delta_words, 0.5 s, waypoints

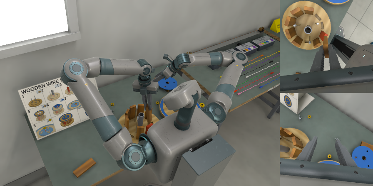R 178 1016 1186, -52 82 26, 46 1 89, 58. L 124 983 907, 19 97 -11, 92 -22 -33, 14. Base. Camera 2115, 5 69 72, 100 -8 0

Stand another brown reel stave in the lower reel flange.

R right 29 away 20 tipaway 0 L right 59 down 110 away 38 tipaway 6 ccw 2 tipleft 11 close 13 B500500500
